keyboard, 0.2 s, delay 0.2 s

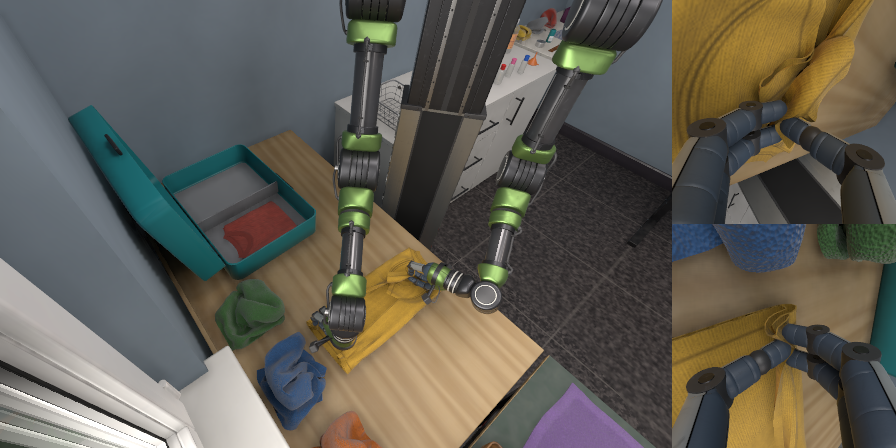R -12 911 403, -41 75 51, -47 -66 59, 0, tips 0 -3 140, 12 7 144, -12 7 144. L 262 902 558, -42 75 52, -69 -63 36, 0, tips 0 5 140, 12 -6 144, -12 -7 144. Base. Camera 942, 3 77 64, 100 -3 0

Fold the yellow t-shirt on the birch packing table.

R> f1 k5 l4 z11 thumb 0 -18 8 index 0 15 6 middle 0 15 6 L> a1 r1 w1 k2 l2 thumb 0 11 6 index 0 -10 4 middle 0 -10 4
